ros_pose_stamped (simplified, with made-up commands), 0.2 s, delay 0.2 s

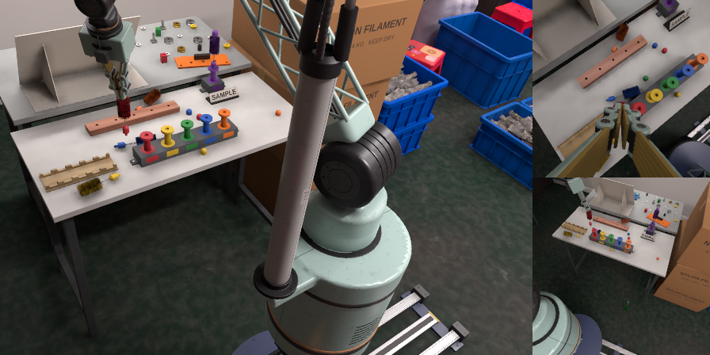R 799 187 1023, 19 -18 -96, -71 -71 -1, 1. Base. Camera -435 635 1858, 56 -49 -67, -57 -81 11
pose: {position: {x: 0.7989, y: 0.1868, z: 1.0227}, orientation: {x: 0.916, y: -0.379, z: 0.125, w: 0.046}}
gripper: {position: 0.0008}
base: {forward: 0.0000, left: 0.0000, turn_left: 0.000}

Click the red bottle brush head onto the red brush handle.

pose: {position: {x: 0.7677, y: 0.1435, z: 1.0584}, orientation: {x: 0.915, y: -0.380, z: 0.122, w: 0.050}}
gripper: {position: 0.0000}
base: {forward: 0.0001, left: 0.0000, turn_left: 0.000}
